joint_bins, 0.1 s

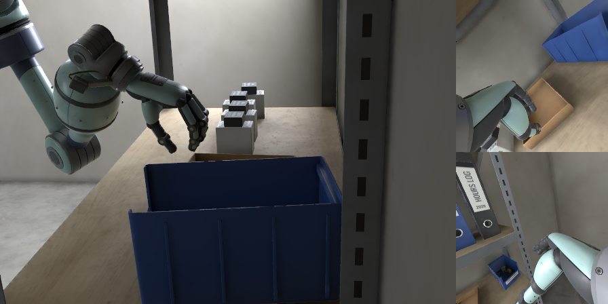R joints 95 48 -51 141 -113 86 -62, 424 -61 1345, 26 70 -66, 96 -23 14, 96, tips 15 -12 123, 21 106 124, 4 106 125, -13 107 122. L joints 12 15 6 132 -16 -104 19, 470 396 1021, 8 24 -97, -79 -57 -21, 25, tips 15 -27 124, 21 -67 125, 4 -67 125, -12 -70 122. Torso joints 484. Camera 1270 -99 1335, -76 56 -33, 61 79 -5

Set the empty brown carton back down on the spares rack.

128 128 128 128 128 128 128 255 128 128 128 128 128 128 128 128 128 128 128 128 128 127 122 133 119 133 135 118 128 131 128 128 125 128 128 125 128 128 125 128 128
